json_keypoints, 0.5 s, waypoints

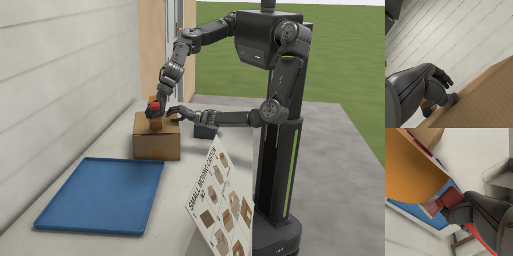R 674 83 268, 89 -21 -40, -29 42 -86, 0, tips 30 52 87, 16 27 65, 5 25 64, -7 22 63, -18 24 63. L 470 -112 158, 66 -54 -52, -41 33 -85, 18, tips 13 -24 104, 17 -55 105, 3 -55 105, -11 -56 102, -23 -58 92. Base. Camera 1085 1249 746, -43 -81 -40, -88 47 1
{"right": {"points": [567.5, 109.0, 316.0, 677.3, 79.3, 276.2, 671.5, 87.7, 259.0], "thumb": [30.1, 52.3, 86.9], "index": [16.1, 26.8, 65.2], "middle": [4.6, 24.9, 64.5], "ring": [-6.8, 21.8, 62.6], "little": [-18.0, 23.5, 62.9]}, "left": {"points": [390.8, -47.2, 220.5, 462.0, -106.0, 141.4, 477.7, -118.5, 174.2], "thumb": [13.2, -24.2, 103.8], "index": [17.4, -55.1, 105.3], "middle": [3.3, -55.3, 105.1], "ring": [-10.7, -56.0, 102.1], "little": [-23.4, -57.7, 91.9]}, "base": [0.0, 0.0, 0.000]}

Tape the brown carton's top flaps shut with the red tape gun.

{"right": {"points": [561.7, 96.4, 294.0, 671.5, 67.1, 254.4, 665.8, 75.5, 237.2], "thumb": [28.1, 63.0, 79.8], "index": [17.7, 39.4, 46.8], "middle": [4.2, 37.0, 47.6], "ring": [-8.0, 33.8, 37.7], "little": [-18.1, 32.6, 37.0]}, "left": {"points": [390.0, -46.3, 216.7, 455.7, -100.3, 126.3, 481.8, -121.4, 180.0], "thumb": [12.0, 0.0, 104.5], "middle": [3.3, -55.4, 105.1], "ring": [-10.7, -55.6, 102.1], "little": [-23.3, -57.6, 91.9]}, "base": [0.1, 0.1, 0.000]}
